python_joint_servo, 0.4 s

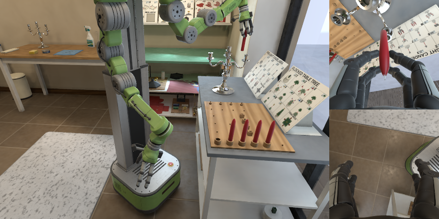R joints 8 -24 45 54 127 102 6, 340 -328 676, -20 -34 -92, -75 66 -8, 126, tips 18 -74 147, 18 74 147, -18 74 147, -18 -74 147. L joints 71 40 68 12 79 -146 -94, 342 711 1156, 35 0 -94, -1 100 0, 16, tips 19 16 146, 18 -16 146, -18 -6 143, -18 7 143. Torso joints 730. Base. Camera 850 -750 1379, -57 66 -49, 76 65 -1
right.servo_j([0.148, -0.416, 0.793, 0.935, 2.208, 1.786, 0.096])
right.gripper.move(0.126)
right.move_thumb(0.018, -0.074, 0.147)
right.move_index(0.018, 0.074, 0.147)
right.move_middle(-0.018, 0.074, 0.147)
right.move_ring(-0.018, -0.074, 0.147)
left.servo_j([1.246, 0.702, 1.180, 0.210, 1.382, -2.542, -1.633])
left.gripper.move(0.016)
left.move_thumb(0.019, 0.016, 0.146)
left.move_index(0.018, -0.016, 0.146)
left.move_middle(-0.018, -0.006, 0.143)
left.move_ring(-0.018, 0.007, 0.143)
torso.move(0.730)
base.move(0.000, 0.000, 0.000)

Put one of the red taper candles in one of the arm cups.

right.servo_j([0.147, -0.419, 0.797, 0.938, 2.206, 1.791, 0.094])
left.servo_j([1.415, 0.755, 1.100, 0.231, 1.308, -2.472, -1.620])
left.gripper.move(0.001)
left.move_thumb(0.019, 0.008, 0.143)
left.move_index(0.018, -0.004, 0.141)
left.move_middle(-0.018, -0.002, 0.142)
left.move_ring(-0.018, 0.003, 0.141)
